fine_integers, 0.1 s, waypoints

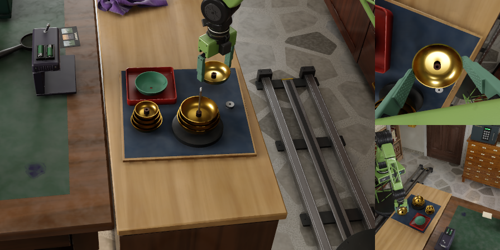R 756 -139 78, 0 0 -100, -52 -86 0, 99. Camera 399 1276 1332, 20 -67 -72, -94 -34 5
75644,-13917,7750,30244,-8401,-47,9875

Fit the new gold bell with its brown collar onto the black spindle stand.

75451,-11418,16112,30338,-8220,-81,9300
